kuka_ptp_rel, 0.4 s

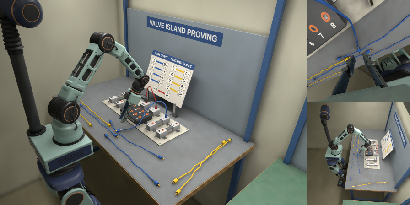R joints -13 39 -7 102 17 65 14, 402 110 93, -44 14 -89, -31 -95 0, 30. Torso joints 421. Base. Camera -257 -981 899, 56 67 -48, 77 -63 2

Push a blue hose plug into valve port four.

PTP_REL {A1 1.19, A2 3.25, A3 0.53, A4 -0.91, A5 1.47, A6 -0.16, A7 -0.46}
